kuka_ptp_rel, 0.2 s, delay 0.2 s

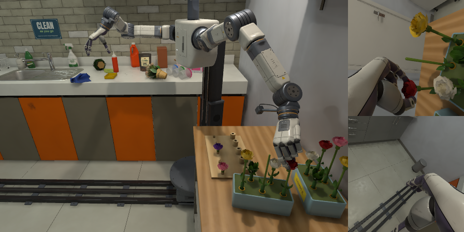R joints 91 30 -70 95 -120 93 -121, 617 -96 440, 0 0 -100, 100 0 0, 96, tips 15 -12 123, 21 106 124, 4 106 125, -13 107 122, -28 104 102. L joints -30 112 -75 67 96 31 34, 153 901 211, -20 42 -88, -90 -43 0, 21, tips 15 -23 124, 16 -71 125, 6 -45 63, -10 -42 56, -22 -42 51. Torso joints 866. Camera 708 1282 670, -33 -83 -45, -92 38 -2

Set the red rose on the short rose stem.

R: PTP_REL {A1 0.00, A2 -0.05, A3 -0.02, A4 -0.06, A5 -0.02, A6 -0.01, A7 -0.01}
L: PTP_REL {A1 -0.16, A2 -0.51, A3 0.58, A4 -0.65, A5 -0.45, A6 -0.37, A7 0.22}
L: GRIP(5.4)
